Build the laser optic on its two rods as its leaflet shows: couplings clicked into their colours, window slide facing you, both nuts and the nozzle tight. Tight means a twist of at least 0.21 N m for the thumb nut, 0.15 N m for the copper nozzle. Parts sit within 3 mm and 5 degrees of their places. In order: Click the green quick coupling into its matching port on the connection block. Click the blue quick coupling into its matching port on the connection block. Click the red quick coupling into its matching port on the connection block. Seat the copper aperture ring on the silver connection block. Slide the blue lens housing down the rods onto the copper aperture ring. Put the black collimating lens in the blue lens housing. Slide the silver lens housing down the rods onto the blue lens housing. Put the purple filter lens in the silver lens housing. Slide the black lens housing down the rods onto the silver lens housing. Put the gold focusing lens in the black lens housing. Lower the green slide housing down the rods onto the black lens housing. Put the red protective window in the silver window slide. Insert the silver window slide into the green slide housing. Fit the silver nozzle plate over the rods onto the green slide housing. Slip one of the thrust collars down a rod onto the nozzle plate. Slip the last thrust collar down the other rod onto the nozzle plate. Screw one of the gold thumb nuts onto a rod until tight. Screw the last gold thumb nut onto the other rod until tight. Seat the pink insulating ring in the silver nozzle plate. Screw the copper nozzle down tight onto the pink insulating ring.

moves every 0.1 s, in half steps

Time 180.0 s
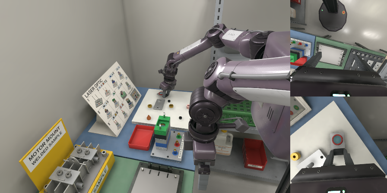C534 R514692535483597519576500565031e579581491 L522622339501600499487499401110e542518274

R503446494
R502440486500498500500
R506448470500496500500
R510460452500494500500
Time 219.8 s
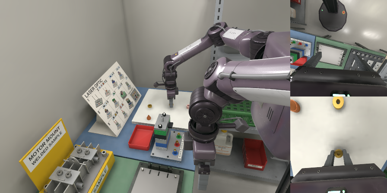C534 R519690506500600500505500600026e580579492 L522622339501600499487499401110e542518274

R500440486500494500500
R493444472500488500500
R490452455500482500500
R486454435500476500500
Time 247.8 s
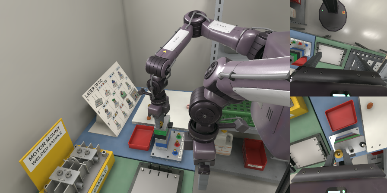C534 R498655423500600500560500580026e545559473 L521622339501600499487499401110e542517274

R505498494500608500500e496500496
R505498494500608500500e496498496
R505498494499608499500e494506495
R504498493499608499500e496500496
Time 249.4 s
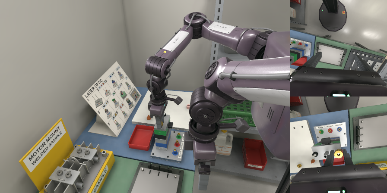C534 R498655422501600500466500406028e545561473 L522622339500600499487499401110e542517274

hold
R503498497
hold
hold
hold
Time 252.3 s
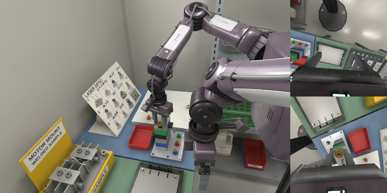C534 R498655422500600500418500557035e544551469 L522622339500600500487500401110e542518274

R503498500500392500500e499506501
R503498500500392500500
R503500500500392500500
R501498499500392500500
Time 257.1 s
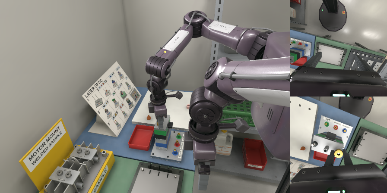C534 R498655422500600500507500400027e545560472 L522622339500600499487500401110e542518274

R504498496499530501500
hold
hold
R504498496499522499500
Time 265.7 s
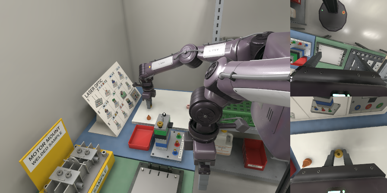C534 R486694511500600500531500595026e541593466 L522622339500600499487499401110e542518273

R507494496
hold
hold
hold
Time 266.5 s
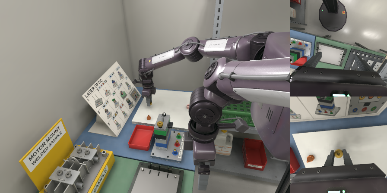C534 R486689510500600500530500595026e544585472 L521622339501600499487500401110e542518273

R511446477500488500500
R513456466500482500500
R515464451500474500500
R516466444500468500500
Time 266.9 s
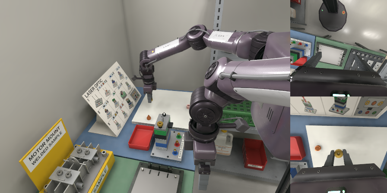C534 R488678505500600501520500598026e552575480 L522622339501600499487499401110e542518273

R518466440500466500500
R519466438499466499500
R520464437499464499500
R518464437500464500500
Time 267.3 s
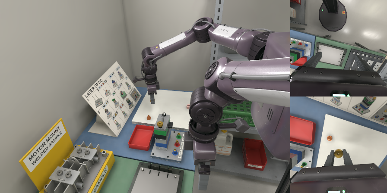C534 R492670491500600500490500599026e559569484 L522622339501600499487500401110e542518273

R518464437500464500500
R518466437499464499500
R519466438499464499500
R519464438500464500500
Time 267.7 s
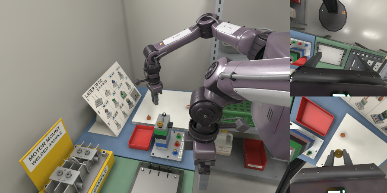C534 R495663477500600500463500593026e564566486 L522622339501600499487499401110e542518273

R518464437500466500500e501480499
R519466436500466500500e500476497
R520466437499464499500e494484495
R519464438499464499500e496486496
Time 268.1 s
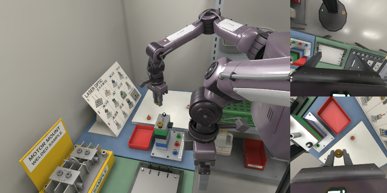C534 R499656464500600500439500579026e565562486 L522622339501600499487499401110e542518274

R518466437500464500500
R518468437500464500500
R519472438500466500500
R516478441500470500500
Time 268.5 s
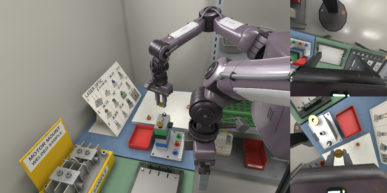C534 R503649451499600500420500560026e564559486 L522622339501600499487499401110e542518274

R514486450500474500500
R511496461499480499500
R509510476499488499500
R507520487500494500500
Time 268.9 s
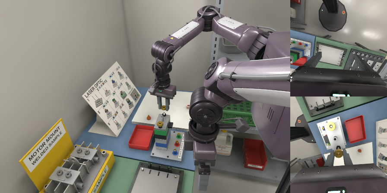C534 R505649442500600500412500547026e561558484 L522622339501600499487500401110e542518274

R504514496
hold
hold
hold
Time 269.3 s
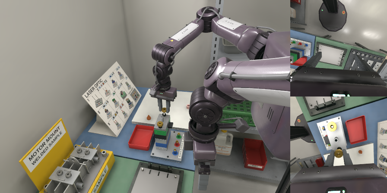C534 R505651442500600500411500546026e561559484 L522622339500600499487500401110e542518274

R501498499
hold
R500500500
R499500501
hold
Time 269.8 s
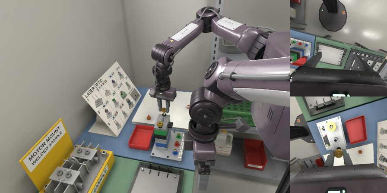C534 R505651442500600500411500546026e561559484 L522622339500600499487500401110e542518274

hold
hold
R501502496
R501506496
R503506497
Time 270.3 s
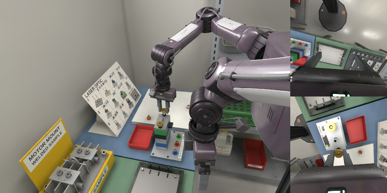C534 R504652442500600500411500546026e560559484 L522622339500600499487500401110e542518274

R501506499
R501506499
R503506497
hold
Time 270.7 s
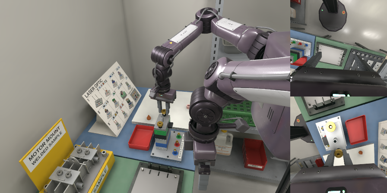C534 R504654442500600500411500546026e560560484 L522622339500600499487500401110e542518274

hold
hold
R501498496500544500500
R501498496500588500500e494504497
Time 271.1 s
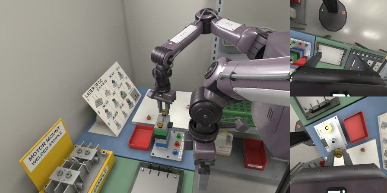C534 R504654442500600500424500565026e560560484 L522622339500600499487499401110e542518274

R501498496500604500500
R501498496500606500500
R501498496500606500500
R501498496500606500500e496490496
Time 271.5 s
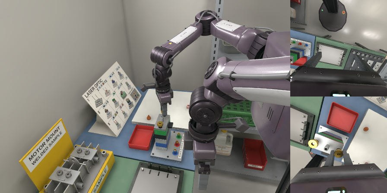C534 R504654442500600500493500600026e560562484 L522622339500600499487499401110e542518274

R503498494500606500500
R503498494500606500500
R503498494500606500500e496506499
R503498494500606500500e493496496
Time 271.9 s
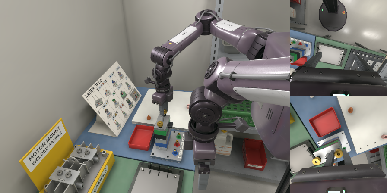C534 R504654443500600500566500575026e560562484 L522622339500600499487499401110e542518273

R503498494500606500500e494490495
R501498493500606500500
R501498493500606500500
R501498493499604501500e496504499
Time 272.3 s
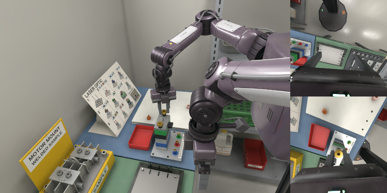C534 R504654443500600501600500505026e560562484 L522622339500600499487499401110e542518273

R501498493499606501500e494488495
R501498493500606500500
R500498492499606501500
R500498492499606501500e497510500
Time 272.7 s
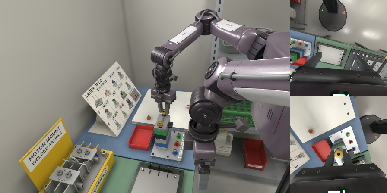C534 R505654443501600500573500432026e560562484 L522622339501600499487499401110e542518273

R498498493499606501500e496492496
R498498493499606501500
R498498493499604501500e497502497
R498498493499606501500
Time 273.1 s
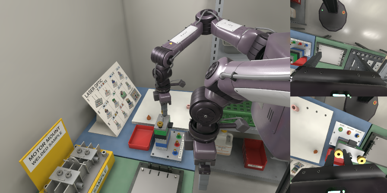C534 R505654442501600500513500401026e560561484 L522622339500600499487499401110e542518273

R498498493500606503500
R498498496501598501510
R498498496500562500508
hold
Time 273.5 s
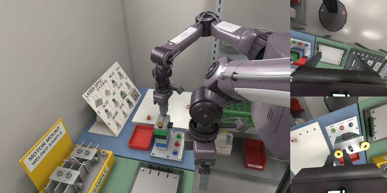C534 R505654442501600500450500414026e560564484 L522622339500600499487499401110e542518273

R498498496499504501500
hold
hold
hold
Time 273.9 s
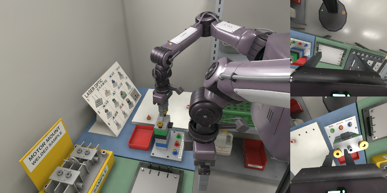C534 R504654442500600499448500414034e561564484 L522622339501600499487500401110e542518273

hold
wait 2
R504498498
hold
hold
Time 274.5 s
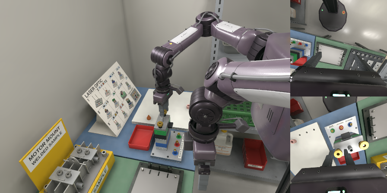C534 R505654442500600499448500414034e561564485 L522622339500600499487500401110e542518273

hold
R501498499500454500500e493490496
R501500499501410501500
R501500499501394501500
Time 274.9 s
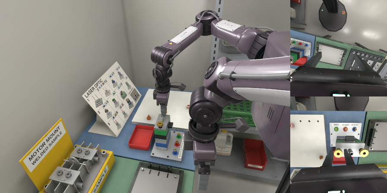C534 R504654442500600500489500401034e561562484 L522622339501600499487499401110e542517274

R503500497500392500500e493488493
R503496497500392500500
R501496499500392500500
R501498499500390500500e493488493
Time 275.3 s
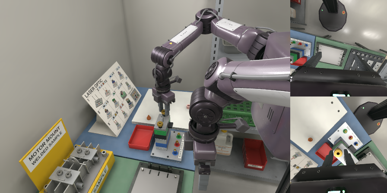C534 R504654442500600499565499424034e560560484 L522622339500600499487500401110e542518274

R501500499501390501500
R503498500501392501500
R504498498500392500500e494488495
R503498497500392500500
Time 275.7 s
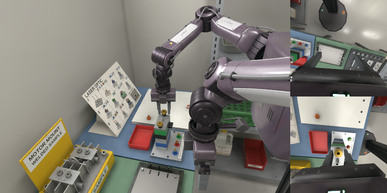C534 R505654442500600500600500497034e560558483 L522622339500600499487500401110e542518274

R501498499500392500500
R503498500500392500500e494484492
R501498499500392500500
R503498497501392501500
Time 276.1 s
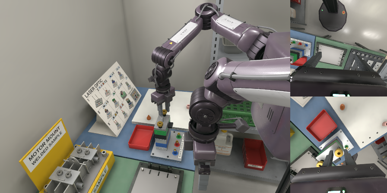C534 R504654442501600500577500564034e559555482 L522622339501600499487499401110e542518274

R503498497501392501500e496502499
R501498499500392500500
R501500501500392500500
R503498500500392500500
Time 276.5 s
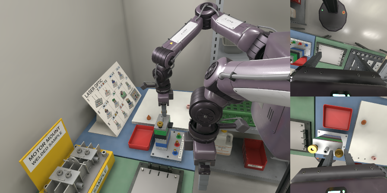C534 R505654442500600500496500600034e559554482 L522622339501600499487500401110e542518274

R503498497500392500500e497506500
R501498499500392500500
R503498500500392500500
R501498499500392500500e499498499
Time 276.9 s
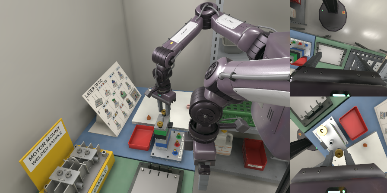C534 R505654442500600500431500572034e559554482 L522622339501600499487500401110e542518274

R501498499500392500500
R501498499500392500500
R503498497500392500500e497502500
R504500498500392500500
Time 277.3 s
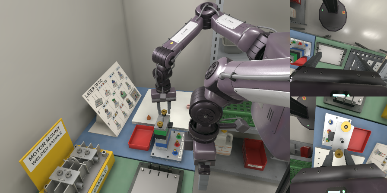C534 R505654442500600500400500499034e559554482 L522622339500600500487500401110e542518273

R503500500500398500500
R501498499500436500500
hold
hold
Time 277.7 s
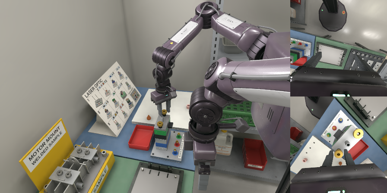C534 R505654442500600500412500452034e559553482 L522622339501600499487500401110e542518274

R501498499500500500465
hold
hold
hold
hold
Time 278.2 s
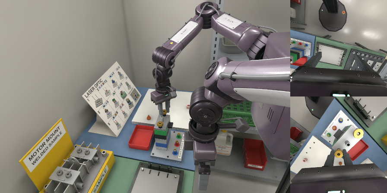C534 R505654442500600500412500452027e559553482 L522622339500600499487500401110e542518274

hold
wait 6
R500498497500546500500
R500498497500592500500
R500498497500608500500
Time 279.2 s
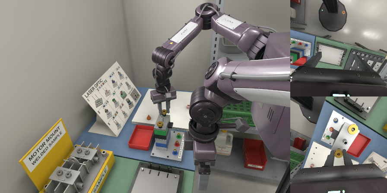C534 R505654442500600500401500484026e559555482 L522622339500600499487499401110e542518274

R503498497500608500500
R503498497500608500500
R503498497500608500500e496508499
R503498497500608500500
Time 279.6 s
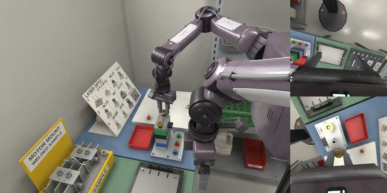C534 R504654442500600500421500561026e560558483 L521622339501600499487499401110e542518274

R503498497500608500500
R504498496500610500500
R504498496500610500500e496506499
R504498496500608500500
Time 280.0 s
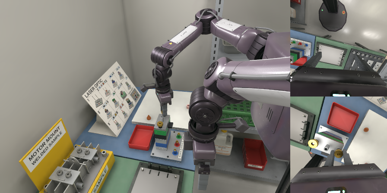C534 R504654442500600500492500600026e560560484 L521622339500600499487499401110e542518273

R505498494500608500500
R505498494500608500500
R504498493500608500500e493496496
R504498493499608499500e493486493
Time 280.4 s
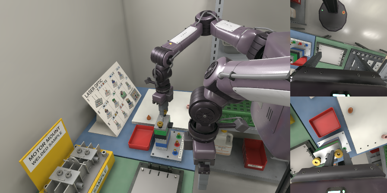C534 R504654443500600501567500574026e560562484 L522622339500600499487499401110e542518273

R504498493499608499500e494500497
R504498493500608500500e496508499
R503498491500608500500e494498497
R503498491500606500500e493496496
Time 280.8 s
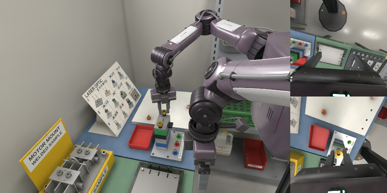C534 R504654443500600501600500501026e560562484 L522622339501600499487499401110e542518273

R503498491499608501500e497498497
R503498491499608501500
R501498493499608501500e497500497
R500498492499608501500e494494497
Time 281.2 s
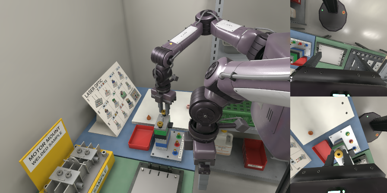C534 R505654443500600500576500435026e560561484 L522622339500600499487499401110e542518273

R500498492499608501500
R498498493499608501500
R500498494500608500500e497510500
R500498494500608500500
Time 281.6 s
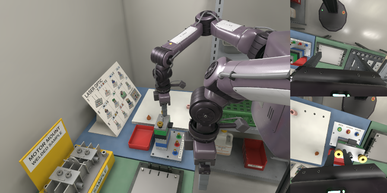C534 R505654442501600500494500400026e560563484 L522622339500600499487499401110e542517274

R500498494500602500510e497508500
R500498494500564500508
hold
R500500497501502501500
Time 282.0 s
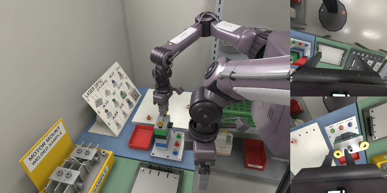C534 R504654442500600500448500415036e560564484 L522622339500600499487499401110e542517274

hold
R504498498500500500500
hold
R503498500
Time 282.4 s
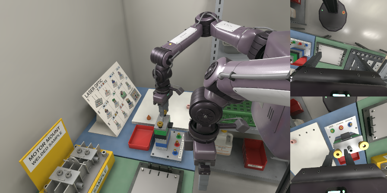C534 R504654442500600500448500415034e560564484 L522622339500600499487499401110e542517274

hold
hold
hold
R501498499500454500500
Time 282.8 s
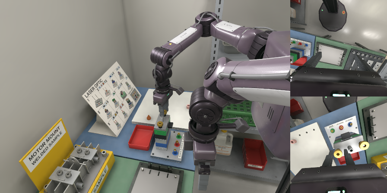C534 R504654442500600500452500412034e560564484 L522622339500600499487500401110e541517274

R501498499500408500500e494488495
R501498499500392500500
R503498497500392500500
R503498497500392500500e496486496
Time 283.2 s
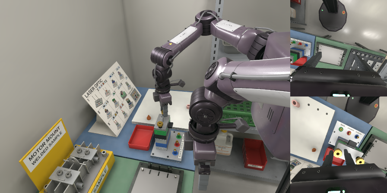C534 R505654442500600500530500405034e560562484 L522622339500600499487500401110e542518274

R503498500500392500500
R501498499500392500500
R503498497500392500500
R501498499500392500500e494486495
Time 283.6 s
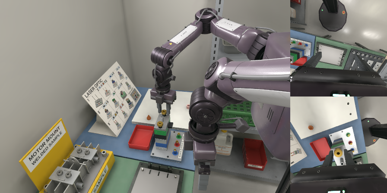C534 R504654442501600500585499448034e560560483 L522622339500600499487500401110e542518273

R501498499500392500500
R501498499501392501500
R504500498499392501500e497486494
R504498498500390500500
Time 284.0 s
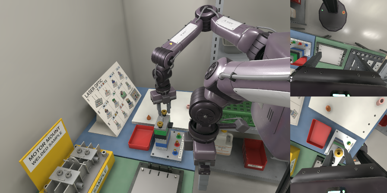C534 R504654442500600500596500527034e559557483 L522622339501600499487500401110e542518274

R501498499500392500500
R501498499500392500500
R501498499500392500500
R501498499499392501500
